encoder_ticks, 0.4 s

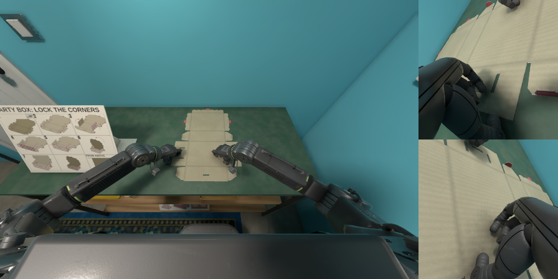R joints 27 36 -57 108 37 -54 8, 442 -54 -2, 2 2 -100, 65 76 3, 20, tips 13 17 90, 14 62 91, 5 37 62, -8 33 56, -18 32 50. L joints 17 52 -45 110 50 -41 -3, 445 169 -1, 7 -7 -99, -70 71 -10, 20, tips 12 -17 90, 14 -62 92, 5 -37 62, -8 -34 55, -18 -32 50. Torso joints 725. Base. Head 0 54. Camera 124 1 605, 59 0 -81, 0 -100 0
2356,2457,1405,3281,2470,1429,2137,20,13,17,90,14,62,91,5,37,62,-8,33,56,-18,32,50,2242,2641,1534,3303,2619,1579,2011,20,12,-17,90,14,-62,92,5,-37,62,-8,-34,55,-18,-32,50,725,0,0,2048,2048,2663

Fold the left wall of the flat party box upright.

2354,2456,1403,3275,2469,1435,2135,21,14,16,90,13,62,92,5,37,62,-8,34,55,-18,33,50,2250,2642,1540,3323,2615,1559,2027,20,14,-17,91,13,-62,91,5,-36,63,-9,-34,55,-18,-33,49,724,0,0,2048,2048,2661
